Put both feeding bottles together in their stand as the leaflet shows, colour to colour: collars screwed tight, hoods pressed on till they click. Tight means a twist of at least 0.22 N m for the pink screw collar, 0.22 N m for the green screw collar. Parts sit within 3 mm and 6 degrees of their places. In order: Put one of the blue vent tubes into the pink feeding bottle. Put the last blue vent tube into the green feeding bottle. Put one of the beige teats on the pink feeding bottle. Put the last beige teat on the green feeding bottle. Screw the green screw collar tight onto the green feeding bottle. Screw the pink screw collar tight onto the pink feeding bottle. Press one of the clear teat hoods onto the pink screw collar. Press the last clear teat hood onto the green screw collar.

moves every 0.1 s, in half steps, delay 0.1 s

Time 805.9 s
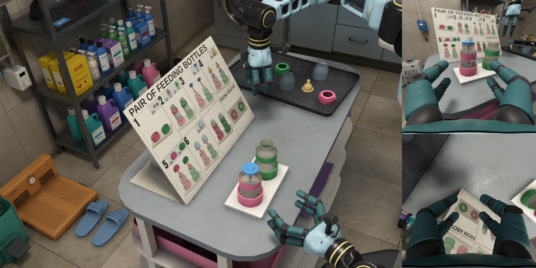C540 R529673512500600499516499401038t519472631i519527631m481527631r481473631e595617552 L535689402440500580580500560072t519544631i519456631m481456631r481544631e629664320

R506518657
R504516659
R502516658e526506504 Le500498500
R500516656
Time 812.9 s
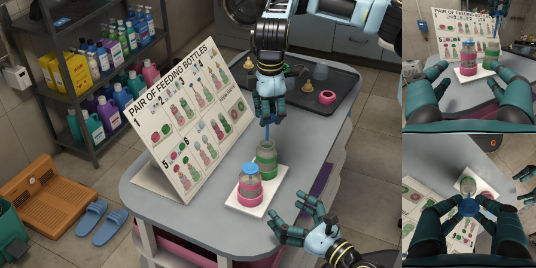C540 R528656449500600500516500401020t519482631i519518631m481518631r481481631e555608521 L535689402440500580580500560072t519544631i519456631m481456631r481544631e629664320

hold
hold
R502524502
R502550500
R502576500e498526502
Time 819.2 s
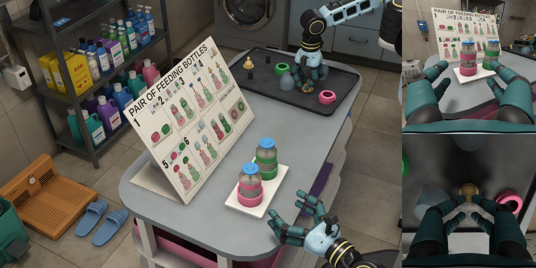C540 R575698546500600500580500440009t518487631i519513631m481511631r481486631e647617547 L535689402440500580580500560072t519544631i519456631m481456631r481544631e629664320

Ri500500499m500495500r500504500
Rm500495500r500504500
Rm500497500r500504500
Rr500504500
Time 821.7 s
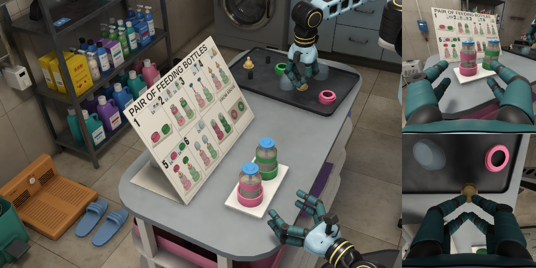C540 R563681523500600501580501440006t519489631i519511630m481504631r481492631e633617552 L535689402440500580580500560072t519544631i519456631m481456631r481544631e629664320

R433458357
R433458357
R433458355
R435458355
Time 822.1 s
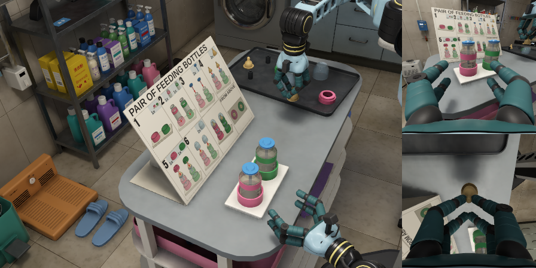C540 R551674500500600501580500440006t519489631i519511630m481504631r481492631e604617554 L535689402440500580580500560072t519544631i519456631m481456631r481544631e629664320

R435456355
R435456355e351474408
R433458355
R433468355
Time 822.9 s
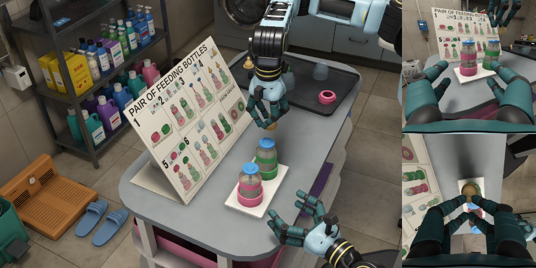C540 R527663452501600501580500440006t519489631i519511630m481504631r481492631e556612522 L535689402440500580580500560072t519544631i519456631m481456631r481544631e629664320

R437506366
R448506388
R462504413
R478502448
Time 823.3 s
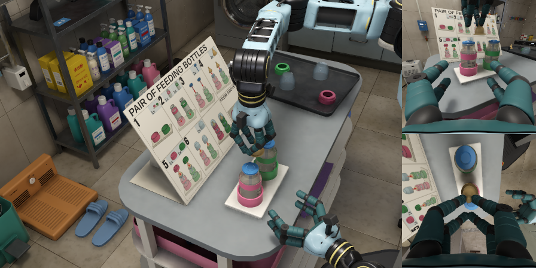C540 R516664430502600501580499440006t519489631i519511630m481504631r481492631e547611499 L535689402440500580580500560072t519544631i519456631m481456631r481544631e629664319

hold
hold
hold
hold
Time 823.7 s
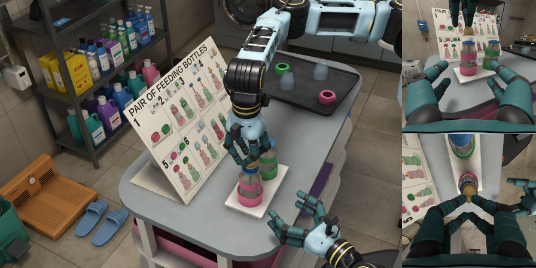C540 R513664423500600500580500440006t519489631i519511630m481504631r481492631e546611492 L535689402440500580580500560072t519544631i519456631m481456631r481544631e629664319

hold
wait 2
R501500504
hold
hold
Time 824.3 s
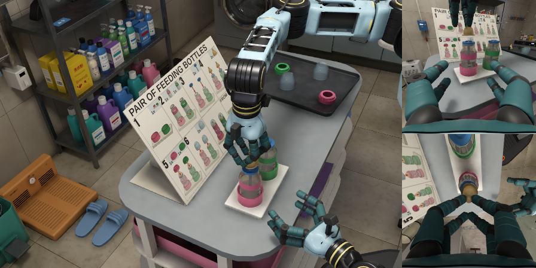C540 R513664423500600500580500440006t519489631i519511630m481504631r481492631e546611492 L535689402440500580580500560072t519544631i519456631m481456631r481544631e629664319

R502498502
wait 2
R502502502
R500506502
R500510502
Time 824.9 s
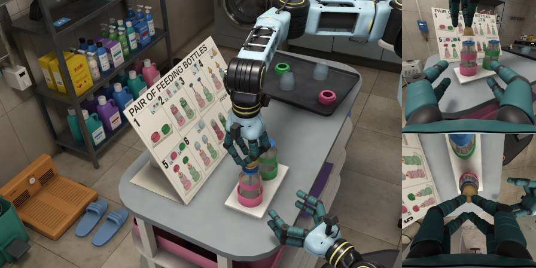C540 R513665423500600500580500440006t519489631i519511630m481504631r481492631e546611493 L535689402440500580580500560072t519544631i519456631m481456631r481544631e629664319

R500512502
R500514502
R502514502
R502512500
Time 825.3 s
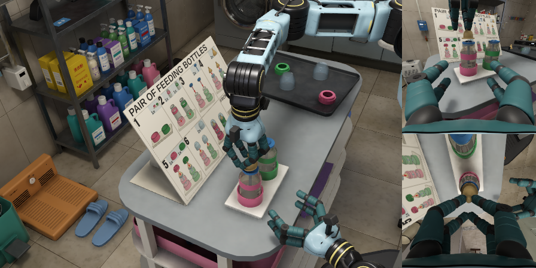C540 R512667423500600500580500440006t519489631i519511630m481504631r481492631e546612492 L535689402440500580580500560072t519544631i519456631m481456631r481544631e629664319

R502512500
R502510502
hold
R502498502
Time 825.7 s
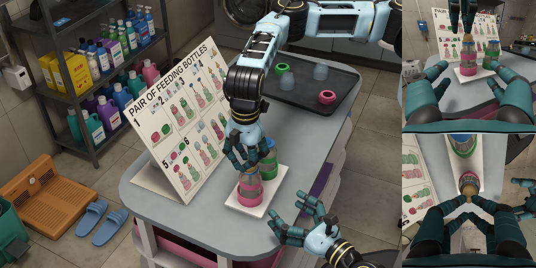C540 R512669423500600500580500440005t519489631i519511630m481504631r481492631e546613492 L535689402440500580580500560072t519544631i519456631m481456631r481544631e629664319

hold
hold
hold
hold
hold
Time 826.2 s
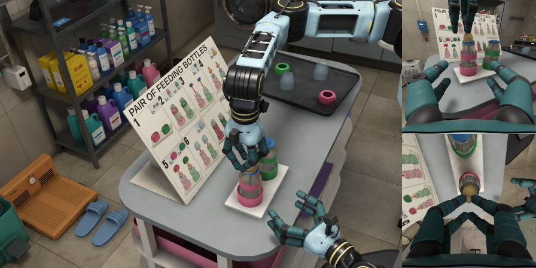C540 R512668423500600500580500440005t519489631i519511630m481504631r481492631e546613492 L535689402440500580580500560072t519544631i519456631m481456631r481544631e629664319

R504498503i500493498m500491496r500508497
Rt500502499i500497499m500496498r500504498
Rt500499500i500501500m500501500r500499500
R502492502t500497500i500502500m500503500r500497500
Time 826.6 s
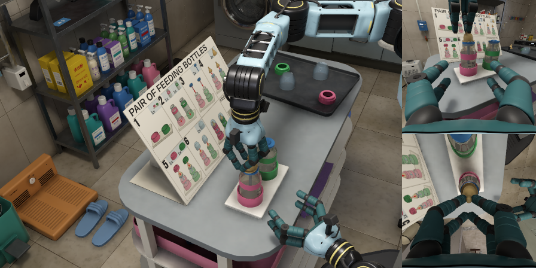C540 R512668423500600500580500440006t519489631i519511630m481504631r481492631e546613492 L535689402440500580580500560072t519544631i519456631m481456631r481544631e629664319

R502468502t500495500i500504500m500504500r500496500
R504442511t500490500i500510500m500514500r500490500
R513430545500504500500t500494500i500508500r500490500
R520436584500506500500i500504500m500510500
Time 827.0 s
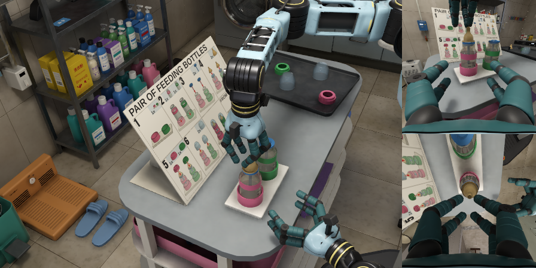C540 R513663424500600500580500440021t519481631i519518631m481513631r481485631e546611493 L535689402440500580580500560072t519544631i519456631m481456631r481544631e629664319

R528462622500510500500m500505500e526486612
R531488645500512498500e541498632
R531506655500512498500i500500501e553508634
R529514657500514498500e564512628
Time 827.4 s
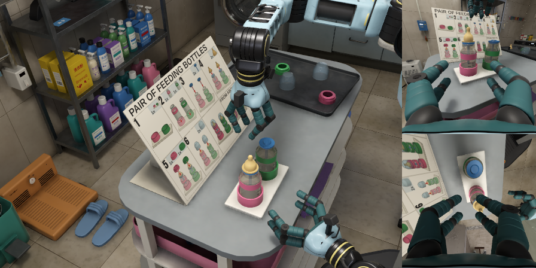C540 R517657443499600499576500436024t519480631i519520631m481520631r481480631e550609509 L535689402440500580580500560072t519544631i519456631m481456631r481544631e629664319

R529516657502514498500
R527516657502514498500
R527516657502512498500
R524516658502512498500
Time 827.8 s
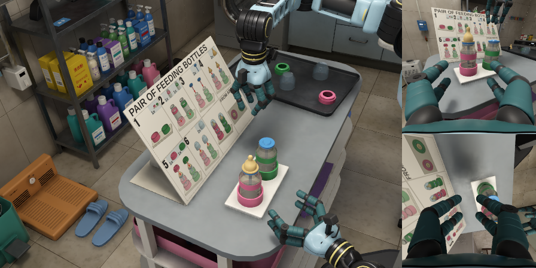C540 R521659470499600499571500430024t519480631i519520631m481520631r481480631e562611531 L535689402440500580580500560072t519544631i519456631m481456631r481544631e629664319

R522516658502512498500
R518516657502514498500
R516514657502514498500
R514516658502514498500
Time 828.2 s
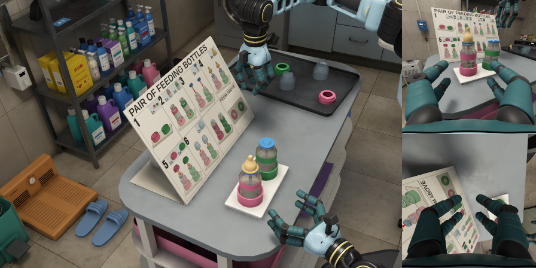C540 R525662496499600499566500425024t519480631i519520631m481520631r481480631e580615546 L535689402440500580580500560072t519544631i519456631m481456631r481544631e629664319

R514518658502514498500
R512522658502514500500
R511530656502512500500
R509540654502512500500
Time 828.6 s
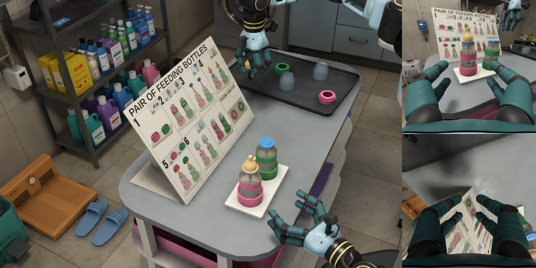C540 R527665522500600499560499420024t519480631i519520631m481520631r481480631e595617552 L535689402440500580580500560072t519544631i519456631m481456631r481544631e629664319

R505548651502512498500
R503550651502514500500
R501550650504514501500
R501550650504512501500
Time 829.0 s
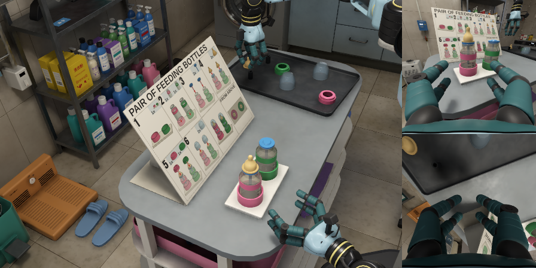C540 R527673547500600498554498416024t519480631i519520631m481520631r481480631e603617554 L535689402440500580580500560072t519544631i519456631m481456631r481544631e629664319

R501550650504512501500
R499550650504512501500
R496548645504512503500
R495546637504512503500
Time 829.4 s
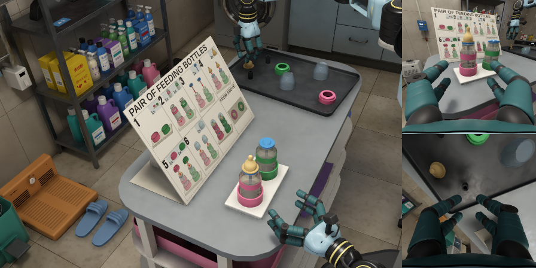C540 R527682572501600498548498412024t519480631i519520631m481520631r481480631e601618554 L535689402440500580580500560072t519544631i519456631m481456631r481544631e629664319

R495538615504510501500
R497530589504508501500e433510477
R499516555
hold
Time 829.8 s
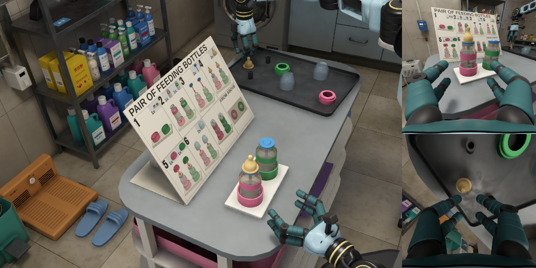C540 R526688591501600498543498410024t519480631i519520631m481520631r481480631e590620551 L535689403440500580580500560072t519544631i519456631m481456631r481544631e629664319

hold
R502498502
hold
hold
hold
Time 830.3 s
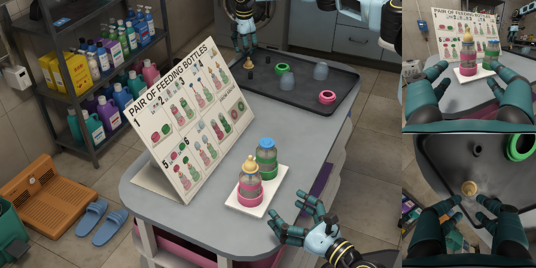C540 R526689593500600499543499410024t519480631i519520631m481520631r481480631e587620549 L535689402440500580580500560072t519544631i519456631m481456631r481544631e629663320

hold
hold
R505496495
hold
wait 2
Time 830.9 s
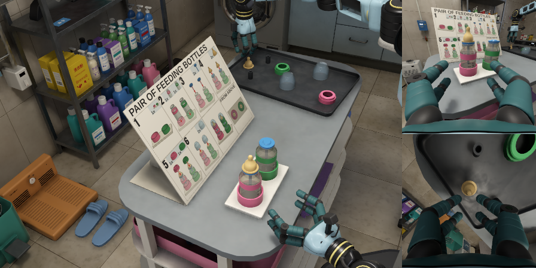C540 R526689593500600500543500410024t519480631i519520631m481520631r481480631e588620550 L535689402440500580580500560072t519544631i519456631m481456631r481544631e629663320

hold
R500522498
R500544498
R500552498
R502542498
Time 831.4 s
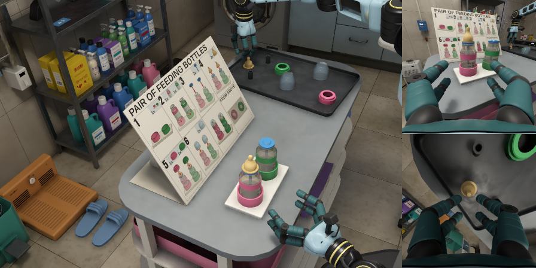C540 R526692593500600499543499410024t519480631i519520631m481520631r481480631e587621549 L535689402440500580580500560072t519544631i519456631m481456631r481544631e629663320

R502524498
hold
hold
hold
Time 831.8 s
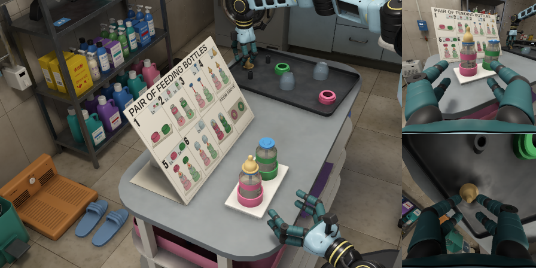C540 R526698593500600499543499410024t519480631i519520631m481520631r481480631e585623548 L535689402440500580580500560072t519544631i519456631m481456631r481544631e629663320

hold
R501498496t500504500i500494500m500494500r500504500
hold
Rt500504500i500494499r500504500
Rt500504500i500494499m500494499r500504500
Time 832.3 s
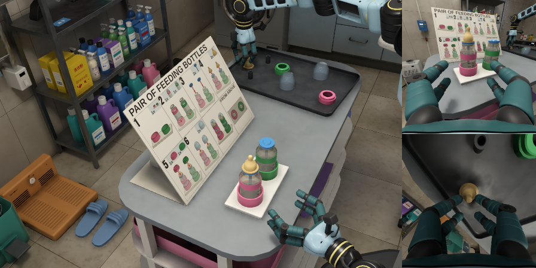C540 R525698593500600500543500410018t519483631i519517631m481517631r481482631e585623548 L535689402440500580580500560072t519544631i519456631m481456631r481544631e629663320

Rt500504500i500494500m500495500r500504500
Rt500504500m500495500r500504500
Rt500500501i500501500m500495500r500504500
Rt500499500i500501499m500495500r500504500
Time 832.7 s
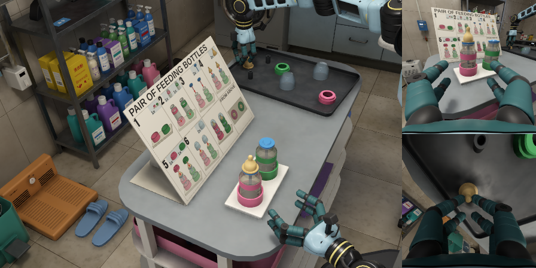C540 R525698592500600500543500410009t519486631i519511632m481511631r481487631e585623548 L535689402440500580580500560072t519544631i519456631m481456631r481544631e629663320

Rm500495500r500504500
Rm500496500r500504500
Rr500504500
Ri500501500r500505500
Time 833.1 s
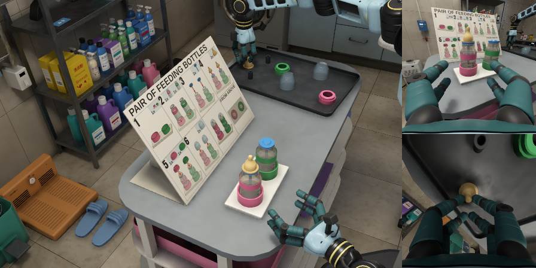C540 R525698593500600500543500410011t519485631i519513631m481506631r481491631e585623548 L535689402440500580580500560072t519544631i519456631m481456631r481544631e629663320

Rt500502500i500498500m500497499r500502499
Rt500505498i500493498m500492496r500507497
Rt500505500i500496501m500498500r500504500
Rt500502500i500499500m500496499r500504499
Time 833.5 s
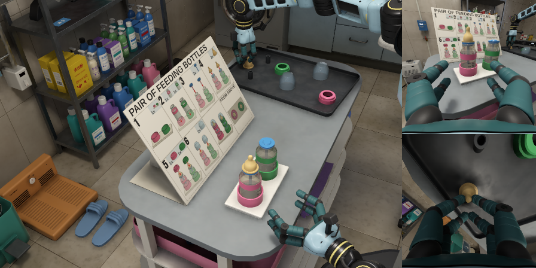C540 R525698593500600500543500410008t519487631i519511631m481505631r481492631e585623548 L535689402440500580580500560072t519544631i519456631m481456631r481544631e629663320

R503492496t500504498i500494497m500491496r500508496
R503468494t500506497i500491495m500488494r500511494
R505442485r500510495
R511428449t500506498i500490496m500488494r500511495
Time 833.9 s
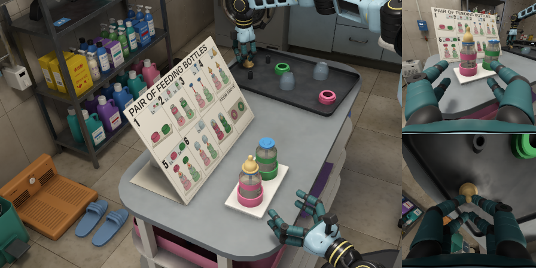C540 R525695592500600500543500410006t519488631i519511630m481505631r481493631e585622548 L535689403440500580580500560072t519544631i519456631m481456631r481544631e629663320

R515432407i500491497m500488495
R521446374
R522458356
R519466347
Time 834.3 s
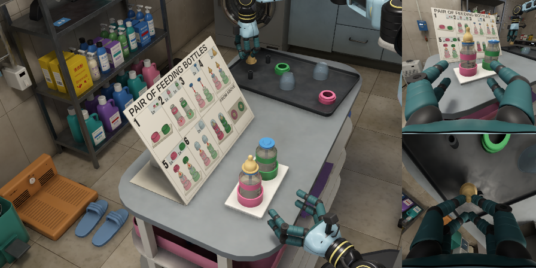C540 R527685577500600501543501410006t519488631i519510631m481505632r481493631e598618553 L535689402440500580580500560072t519544631i519456631m481456631r481544631e629663320

R518470345
R516470344
R513470346
R511470346
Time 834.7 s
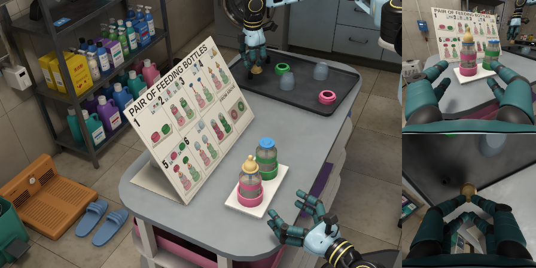C540 R530680552499600501543501410005t519489631i519510631m481504632r481493631e606616554 L535689402440500580580500560072t519544631i519456631m481456631r481544631e629663320

R510472343
R508472343
R506472345
R504472344
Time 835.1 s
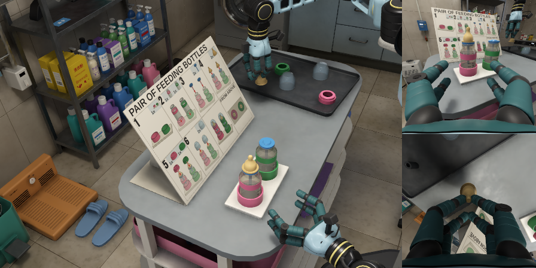C540 R530675526500600501543501410005t519489630i519510631m481504632r481493631e603616554 L535689402440500580580500560072t519544631i519456631m481456631r481544631e629663320

R502472344498500500500
R500472344e406502466 Le500500500
R497470345
R495470347
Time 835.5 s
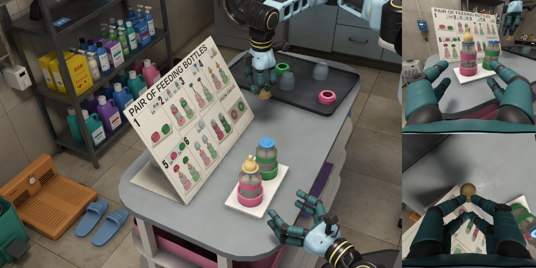C540 R530671500500600501543501410005t519489630i519510630m481504632r481493631e590617551 L535689402440500580580500560072t519544631i519456631m481456631r481544631e629663320

R493470347
R491472346
R489472346e394490405
R486480350e402486396
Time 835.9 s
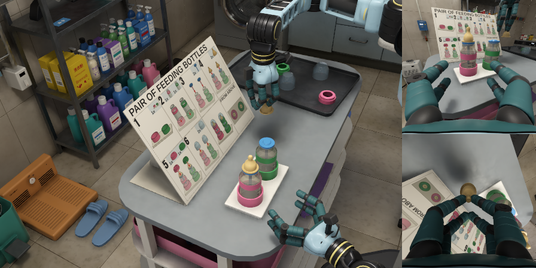C540 R528666475500600501543501410005t519489630i519510630m481504632r481493631e572616540 L535689402440500580580500560072t519544631i519456631m481456631r481544631e629663320

R487488358
R489496381
R491498409
R495500444
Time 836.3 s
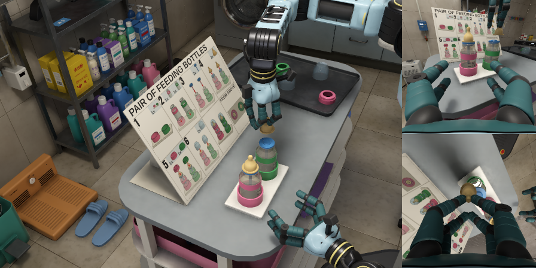C540 R525664452500600501543501410005t519489630i519510630m481504632r481493631e556615524 L535689402440500580580500560072t519544631i519456631m481456631r481544631e629664319

hold
hold
hold
hold
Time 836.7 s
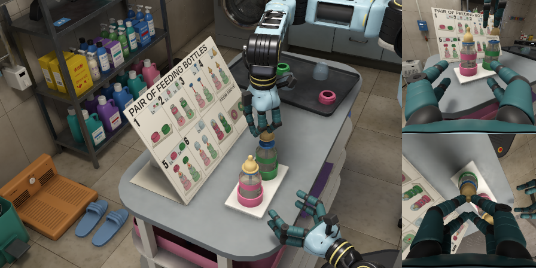C540 R524664447500600500543500410005t519489630i519510630m481504632r481493631e553615518 L535689402440500580580500560072t519544631i519456631m481456631r481544631e629664319

hold
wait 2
R501500504
R501502504
hold
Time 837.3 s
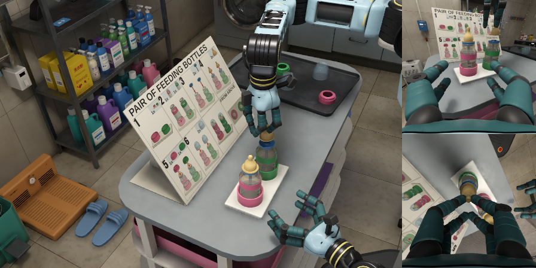C540 R524664447500600500543500410005t519489630i519510630m481504632r481493631e553615518 L535689402440500580580500560072t519544631i519456631m481456631r481544631e629664319

hold
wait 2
R502502500
R502508498
R500512498
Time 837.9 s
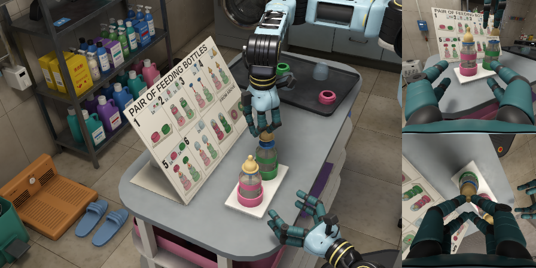C540 R524664448500600500543500410005t519489630i519510630m481504632r481493631e553615518 L535689402440500580580500560072t519544631i519456631m481456631r481544631e629664319

R500514498
R500514498
R502514500
R504512501i500491496
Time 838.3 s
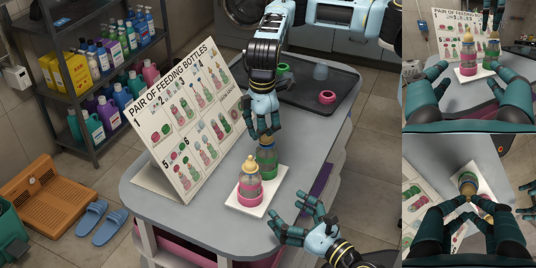C540 R524667447500600500543500410005t519489630i519510630m481504632r481493631e553616518 L535689402440500580580500560072t519544631i519456631m481456631r481544631e629664319

R504512503
hold
R502506500
R502498500
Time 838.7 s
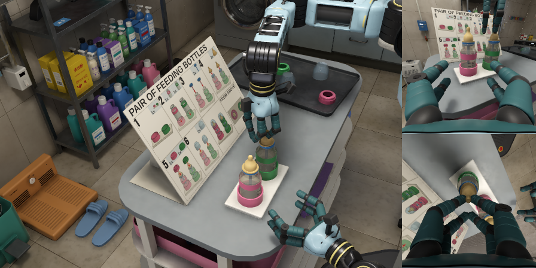C540 R524668447500600500543500410005t519489630i519510630m481504632r481493631e553617518 L535689402440500580580500560072t519544631i519456631m481456631r481544631e629664319

hold
hold
hold
hold
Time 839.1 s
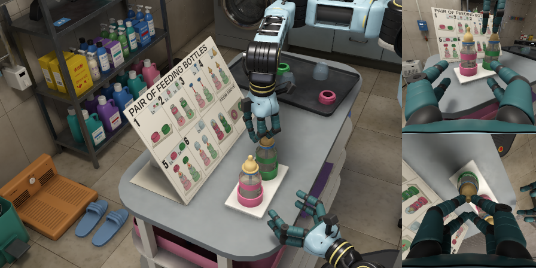C540 R524668447500600500543500410005t519489631i519510630m481504632r481493631e553617518 L535689402440500580580500560072t519544631i519456631m481456631r481544631e629664319

hold
Rt500503499i500495498m500494497r500506497 L509500522500494500500
R502498502t500501500i500499500m500499500r500501500 L515502545500486500500
R502496502t500498500i500502500m500502500r500498500 L522504575500478500500
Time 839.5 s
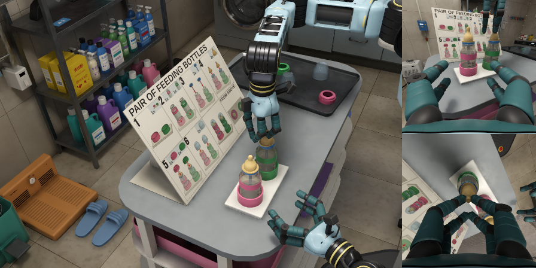C540 R524668447500600500543500410005t519488631i519510630m481505632r481493631e553617518 L535689403440500580580500560072t519544631i519456631m481456631r481544631e629664320

R502492502t500496500i500504500m500504500r500496500 L527502592500474500500
R502468502t500490500i500509500m500513499r500488499 L532504603500470500500
R505444509t500479500i500521500m500526499r500478499 L532504603500470500500
R513434541500498500500i500520500m500525499r500478499 L530504600500476500500
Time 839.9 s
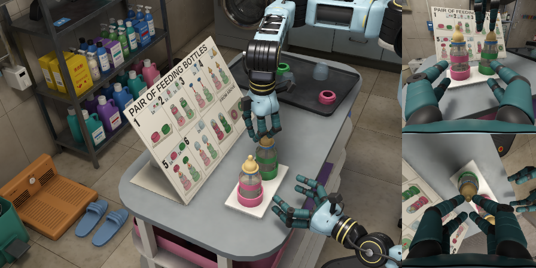C540 R524667447500600500543500410015t519483631i519515631m481510632r481488631e553616518 L539690417429499571571500571072t519544631i519456631m481456631r481544631e637674332

R523440579500496500500t500489500i500514500r500484500 L529502594500484498500
R532472613500494500500 L523502581
R535504633502492500500 L520502562
R538526640502492498500 L512502538
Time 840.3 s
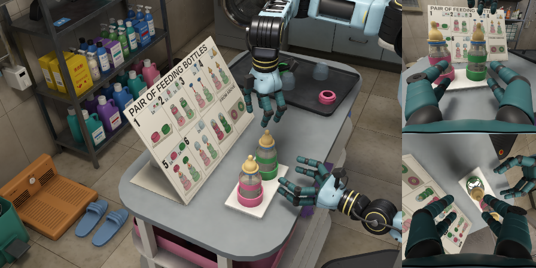C540 R527657458499600499544500410051t519466631i519533631m481533631r481467631e559613527 L543690432422500562562500578072t519544631i519456631m481456631r481544631e647682352

R539534642502492498500
R541536643502492498500
R541538643502492498500
R541538643502494498500
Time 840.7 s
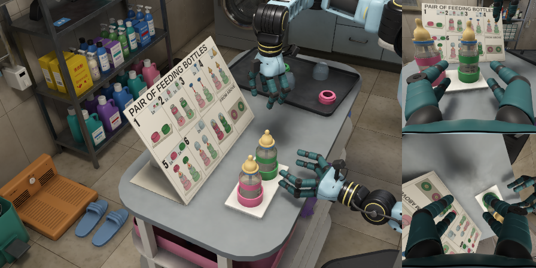C540 R533662481499600499548500413052t519466631i519534631m481535631r481466631e577616544 L544691437422500562562500578072t519544631i519456631m481456631r481544631e648683356

R541538643502494498500 L502498498
R541536645502492498500
R541536645502492498500e626498525 Le500500500
R541536643502492500500
